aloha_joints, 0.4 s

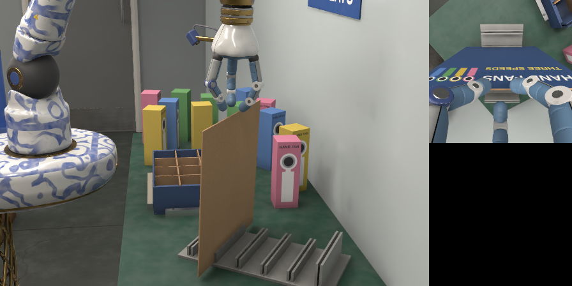R joints 40 22 11 87 -4 74 -52, 456 -247 320, -3 2 -100, 92 39 -2, 27, tips 0 -21 147, 19 11 147, -19 11 147. Torso joints 580. Base. Camera 244 -1251 569, 17 94 -31, 98 -17 0
[0.704, 0.384, 0.194, 1.516, -0.072, 1.288, -0.904, 0.19, 0.000, -0.021, 0.147, 0.019, 0.011, 0.147, -0.019, 0.011, 0.147, 0.580, 0.000, 0.000, 0.000]

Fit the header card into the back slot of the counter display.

[0.705, 0.387, 0.193, 1.540, -0.072, 1.252, -0.906, 0.19, 0.000, -0.021, 0.146, 0.019, 0.011, 0.147, -0.020, 0.010, 0.147, 0.580, 0.000, 0.000, 0.000]
